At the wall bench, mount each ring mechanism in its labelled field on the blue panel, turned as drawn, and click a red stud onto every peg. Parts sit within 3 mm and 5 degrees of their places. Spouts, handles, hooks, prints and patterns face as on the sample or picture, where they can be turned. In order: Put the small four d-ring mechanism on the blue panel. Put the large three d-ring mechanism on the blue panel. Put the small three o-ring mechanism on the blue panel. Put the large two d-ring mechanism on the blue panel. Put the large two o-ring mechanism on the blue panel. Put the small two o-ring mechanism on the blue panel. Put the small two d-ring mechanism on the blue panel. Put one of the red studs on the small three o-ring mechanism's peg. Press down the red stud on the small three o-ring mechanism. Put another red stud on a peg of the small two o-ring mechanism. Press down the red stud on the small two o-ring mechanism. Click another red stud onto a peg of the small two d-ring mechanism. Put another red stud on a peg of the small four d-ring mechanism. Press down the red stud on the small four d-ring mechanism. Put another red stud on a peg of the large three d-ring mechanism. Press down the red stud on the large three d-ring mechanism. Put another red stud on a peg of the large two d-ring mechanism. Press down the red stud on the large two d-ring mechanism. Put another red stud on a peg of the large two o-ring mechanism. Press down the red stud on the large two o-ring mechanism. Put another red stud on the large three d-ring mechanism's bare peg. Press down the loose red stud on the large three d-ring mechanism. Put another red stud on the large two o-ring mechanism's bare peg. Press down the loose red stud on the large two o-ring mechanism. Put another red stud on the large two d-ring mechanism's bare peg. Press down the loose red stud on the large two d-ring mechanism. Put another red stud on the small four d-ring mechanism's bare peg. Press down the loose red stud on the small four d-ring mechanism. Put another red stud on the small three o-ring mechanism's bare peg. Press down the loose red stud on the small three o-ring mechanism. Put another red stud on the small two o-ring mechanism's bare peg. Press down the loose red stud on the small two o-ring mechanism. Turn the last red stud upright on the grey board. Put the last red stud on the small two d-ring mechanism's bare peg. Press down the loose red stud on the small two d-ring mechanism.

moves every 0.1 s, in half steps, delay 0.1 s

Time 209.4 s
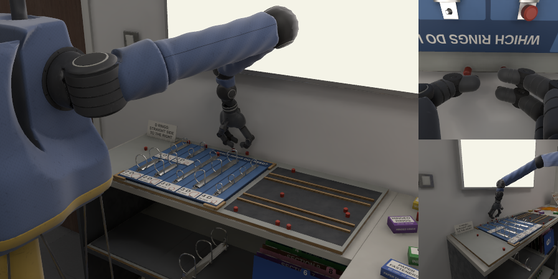C522 R531695724519594527419500559022t500477659i515522660m485521660e547559614

R538502487504476498500e533530450
R528506491503486500500e523532465
R511502496e510522488
R501498498e504510495
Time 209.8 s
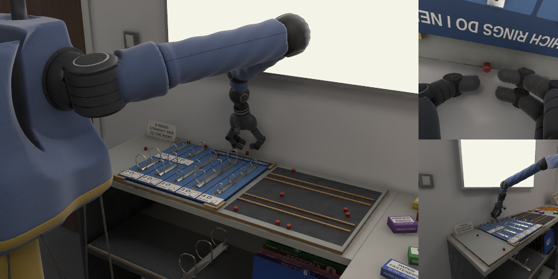C522 R538696722515594531411499546022t500477659i515522660m485521660e553563604

R497496500501500498500e500508503
hold
hold
R498506499t500503500i500495500m500496500
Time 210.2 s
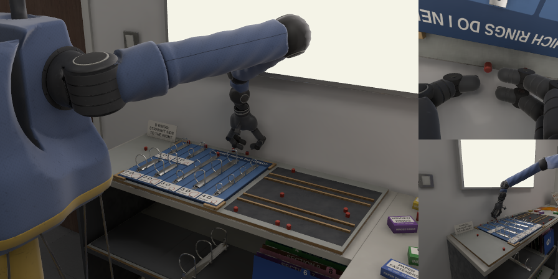C522 R538696722516594531411500546022t500477659i515522660m485521660e554563603

R498514499t500504500m500495500
R498516499t500504500i500495500m500495500
R497514500t500504500i500495500m500495500
R497512500t500504500i500495500m500495500
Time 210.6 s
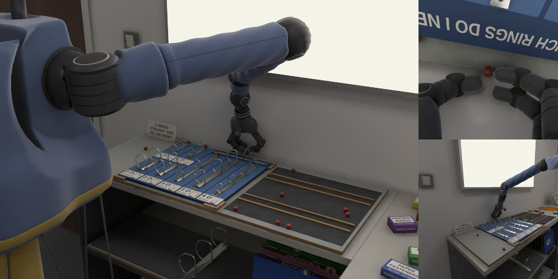C522 R539699722516594531411500546013t500481659i515517660m485517660e554565603

R498506499t500504500i500495500m500495500
R498500499t500504499i500495500m500495500
Rt500504499i500495500m500495500
Rt500500499i500499499m500500499
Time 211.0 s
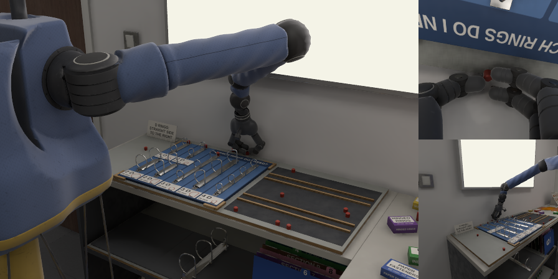C522 R539701722516594531411500546005t500484659i515512661m485511660e554567604

Rt500503497i500496497m500499498
Rt500507495i500494495m500497497
R497498500t500509494i500492495m500494497
Rt500508495
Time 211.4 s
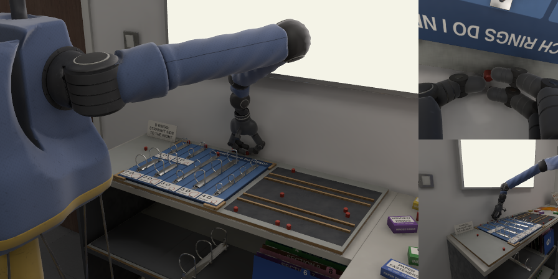C522 R539701722516594531411500546003t500485658i515513661m485508658e554567604

Rt500508496i500490495
R497496497i500489495
R499488489500502500500t500508496m500499500
R502478478500506500500t500508496i500488494
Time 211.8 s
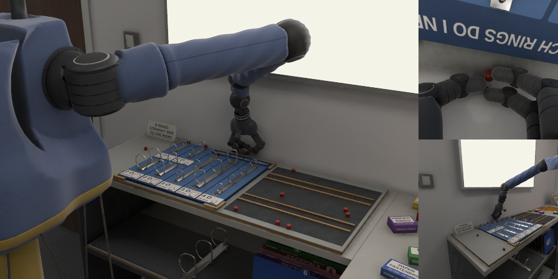C522 R539701721516594531411500546000t500486658i515514661m485504656e554567604

R505472465500516500500
R505474453500528500500
R506478448498532499500e507490482
R507478447498532499500t500508496i500486493m500499500e507490482
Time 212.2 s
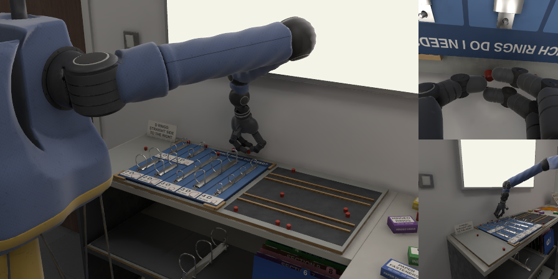C522 R540696713520594529419499559000t500487658i515514662m485504656e556564598

R507480447500534500500e507492482
R508482445499534502500
R507484444497532500500
R506484445498532499500
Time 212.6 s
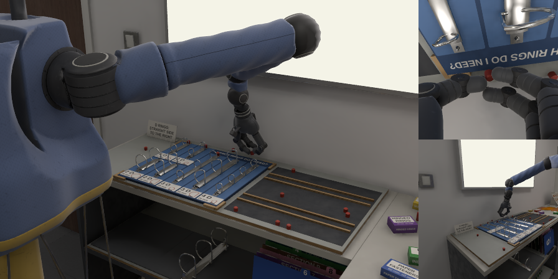C522 R543692701526594523436499577000t500487659i515514662m485503656e558561593

R507492447498532499500
R507498449498528499500
R505506465498516499500
R501512480
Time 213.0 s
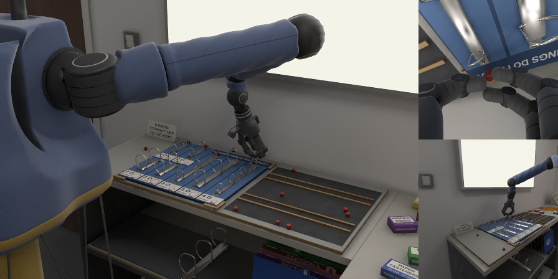C522 R545691689531594517454499589000t500487659i515514662m485503656e560561588

R499508492
hold
Rt500508496i500486491
R497498497
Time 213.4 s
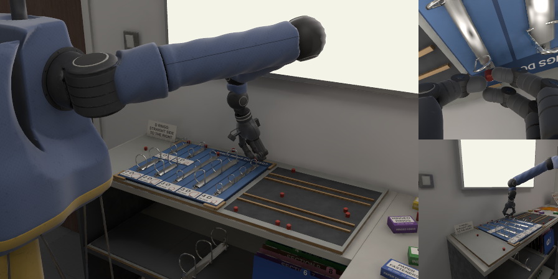C522 R545693688531594516455500589000t500487659i515514662m485503656e560562588

Re500500500
hold
R497498500
R499504502
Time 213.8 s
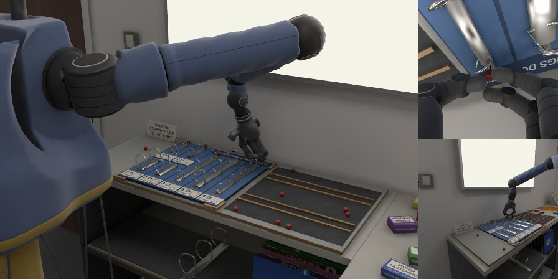C522 R545693687531594516455500589000t500486659i515514662m485503656e560562588

R499508502
R497508500
R496506499
R496506499
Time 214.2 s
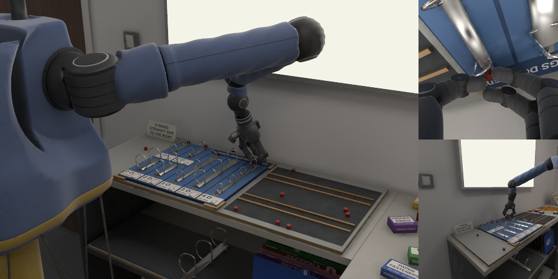C522 R545696688531594516455500589000t500486659i515514662m485503656e560563588

R498506499
R498510499
R498506499
R497500497
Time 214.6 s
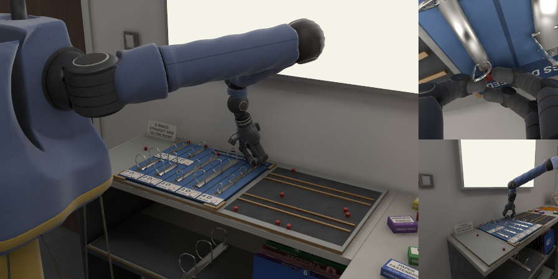C522 R545697688531594516455500589000t500486660i515514661m485503656e560564589

R498496499
hold
hold
hold
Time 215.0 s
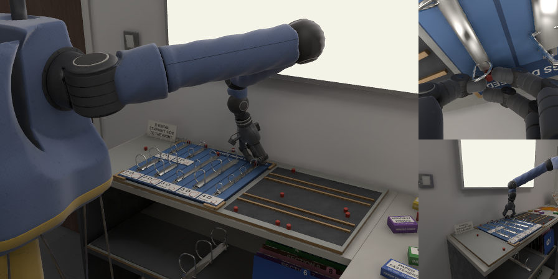C522 R545697688531594516454500589000t500486660i515514661m485503656e560565589

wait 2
R496496499t500504498i500492496
R496494499t500499500i500499500
R497488497t500498500i500502500m500502500
R498484499t500497500i500503500m500503500
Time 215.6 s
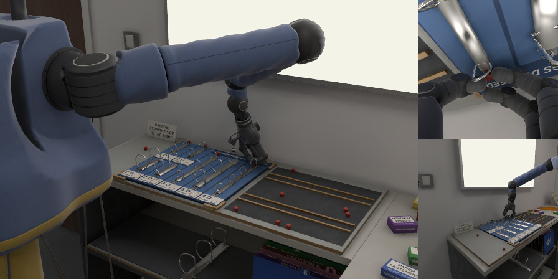C522 R545697688531594516455500589000t500486660i515514662m485503656e560564589

R504486498496500505500t500495500i500505500m500506501
R509490495494500511500t500495499i500505499m500511502
R516492493493500515500t500497499i500502499m500511503
R520494491491500518500m500508502
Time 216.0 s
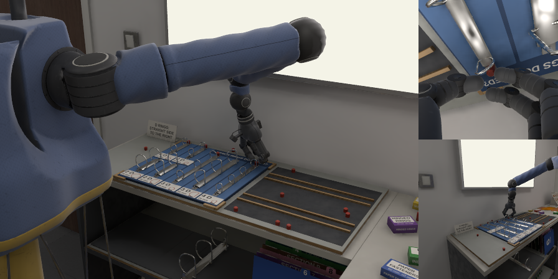C522 R546695687527595514454500589010t500481659i515518661m485509657e561563587

R516496493492500517500
R511498496496500512500m500502501
R504500498498500506500m500502501
R501502498
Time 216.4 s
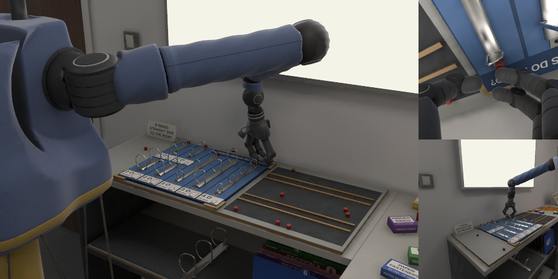C522 R550695686516598509454499589015t500480659i515519661m485517659e562564583

R498504499
R497504500
R497508500
R498512499i500500501
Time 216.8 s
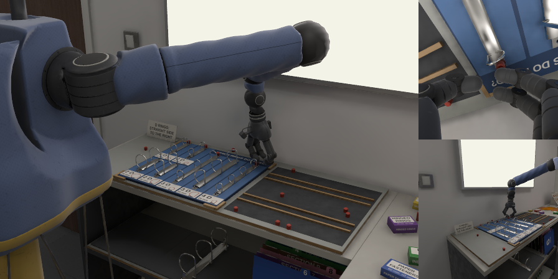C522 R550696686515598509454499589015t500480659i515518659m485518660e562565583

R498514499
R500518497
R500520497498500499500i500502504
R501522496i500503506
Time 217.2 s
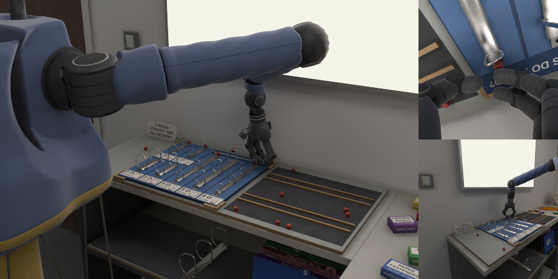C522 R550697686515599509455499589014t500480659i515516656m485518660e562566584

R501524496i500504507e496510515
R502526494i500505508
Ri500506509
Ri500508511
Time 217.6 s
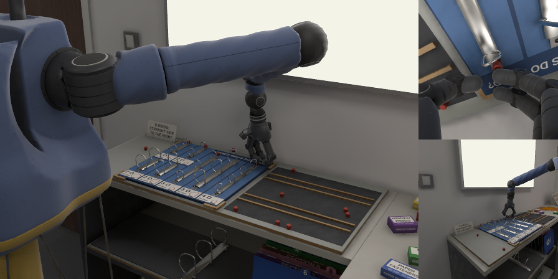C522 R550698687513599509455498589014t500480659i515514655m485518660e562566584

hold
Ri500509512
R501522493t500497500i500514513m500504500
R502510491i500516513
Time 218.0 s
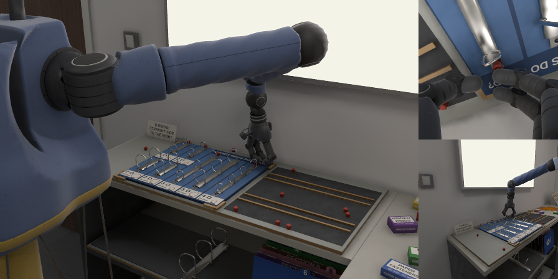C522 R550697687513599509455497589014t500480659i515515655m485518660e562566584

R499496492i500518513
R490486510498498493500i500518512m500501500
R478482534501492493500i500517510
R463482555502484491500i500515507
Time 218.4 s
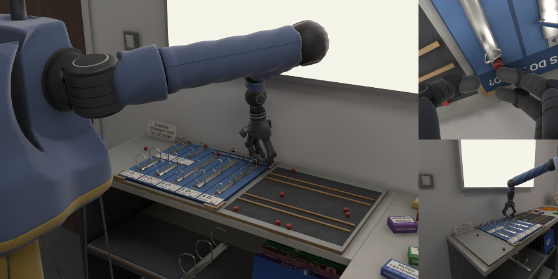C522 R550695688514599509453499588024t500477659i515525666m485522660e562565584

R455484569503476490500i500497496e476486558
R453486575506470489500i500489492e474490561
R453490575508470491500i500489492e475498557
R455494574506470492500e476504552
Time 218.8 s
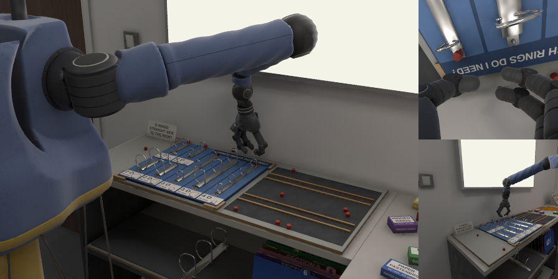C522 R540693703518597515437500578024t500477659i515525663m485522660e557562596

R454494576508470493500e477504548
R453496575508470493500e477510548
R455500572508472493500e478512544
R461504564509476495500e481514536
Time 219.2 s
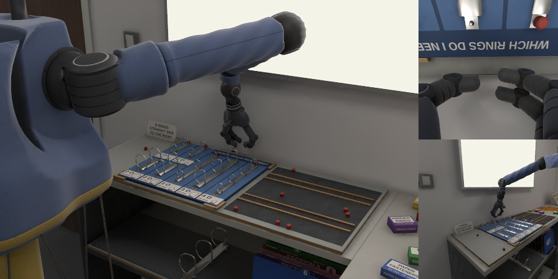C522 R531692720519595523421500562022t500477659i515522660m485522660e551562608

R469510552508480496500e485514529
R481512533505488497500
R488514518
R492510507
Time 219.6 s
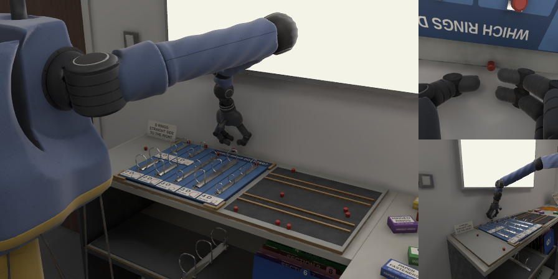C522 R525695730518594529415501552022t500477659i515522660m485522660e547564615

R494502501502500501500
hold
hold
R497506500t500502500i500496500m500496500
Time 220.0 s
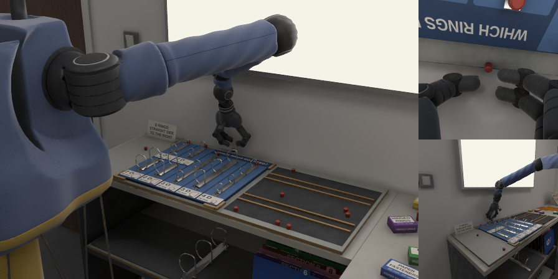C522 R525696731518594530415500552022t500477659i515522660m485522660e547565616

R497514500t500503500i500495500m500495500
R498516499t500503500i500495500m500495500
R500514500t500504500i500495500m500495500
R498510499t500504500i500495500m500495500
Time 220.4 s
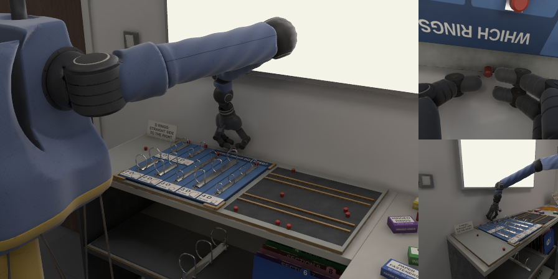C522 R525699731518594530415500552014t500480659i515517660m485517660e547567616

R497506500t500504500i500495500m500495500
R497502500t500504500i500495500m500495500
Rt500504500i500495500m500495500
Rt500500499i500499500m500498500
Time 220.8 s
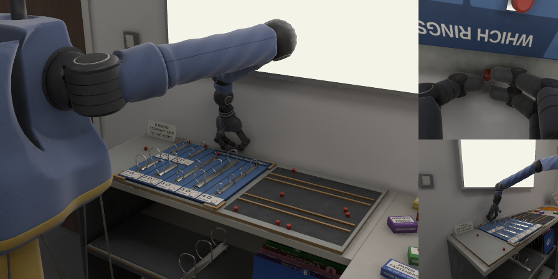C522 R525701731518594530415500552005t500484659i515512661m485511660e547568617

Rt500503497i500497497m500499498
Rt500506495i500494496m500497497
Rt500509494i500492495m500495496
Rm500496498
